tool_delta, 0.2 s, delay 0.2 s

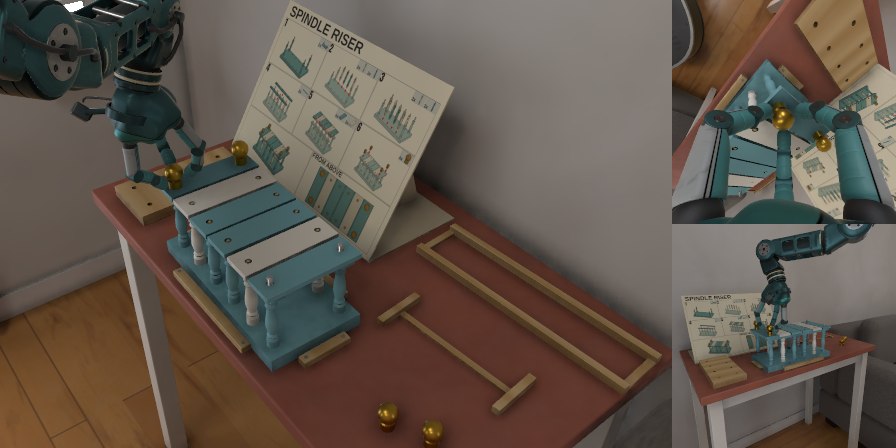R -231 597 883, 18 96 23, 58 -29 76, 33, tips 0 -25 152, 22 13 152, -21 12 152. Base. Camera 763, 1 62 78, 100 -1 0

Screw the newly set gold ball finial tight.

R500500500501531399501t500501499i499499500m500500500 B500500500
